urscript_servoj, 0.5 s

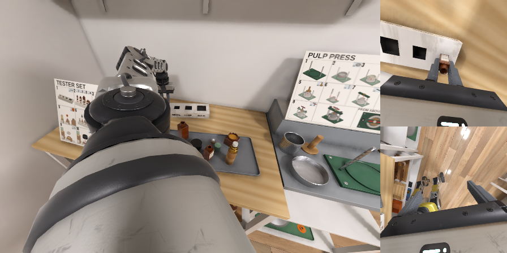R joints -4 122 31 125 -50 91 -135, 292 -280 362, 0 0 -100, 0 -100 0, 110. L joints 82 88 -122 34 125 -69 4, 191 764 75, 0 0 -100, -91 42 0, 21. Torso joints 477. Base. Head 68 43. Camera 70 75 515, 27 68 -68, 93 -38 0
servoj([-0.0611, 2.1241, 0.5337, 2.1764, -0.8669, 1.5833, -2.3602]) # right
rq_move(0) # right
servoj([1.4283, 1.5438, -2.1295, 0.5945, 2.1833, -1.1987, 0.0738]) # left
rq_move(206) # left
set_torso([0.477])
set_base([0.000, 0.000, 0.0000])
set_head([1.1863, 0.7556])

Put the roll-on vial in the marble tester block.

servoj([-0.0596, 2.1213, 0.5322, 2.1739, -0.8677, 1.5866, -2.3630]) # right
servoj([1.4628, 1.5685, -2.0962, 0.6334, 2.1069, -1.2145, 0.1039]) # left
rq_move(254) # left
set_base([0.000, 0.000, 0.0002])
set_head([1.1849, 0.7553])
